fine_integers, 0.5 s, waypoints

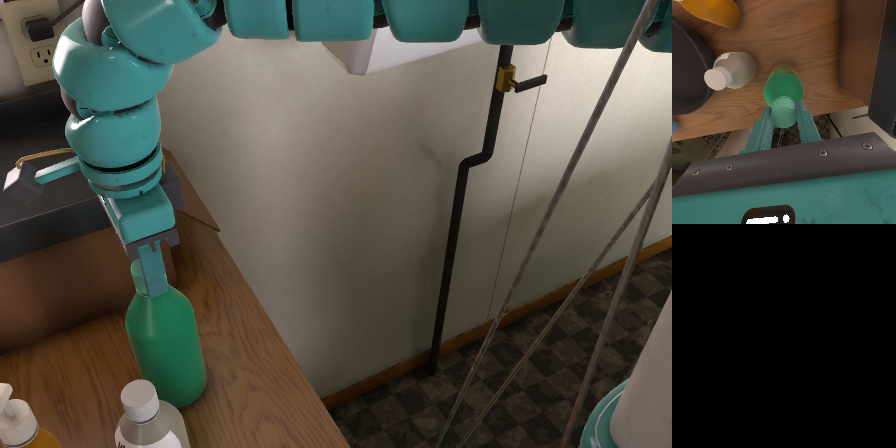R 246 439 194, 0 1 -100, 100 1 0, 30. Camera -278 516 713, 64 -36 -68, -48 -88 0
24595,43882,19375,-22053,-22329,-76,3024

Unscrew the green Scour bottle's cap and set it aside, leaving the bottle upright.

24718,43997,19223,-21425,-22963,-139,1
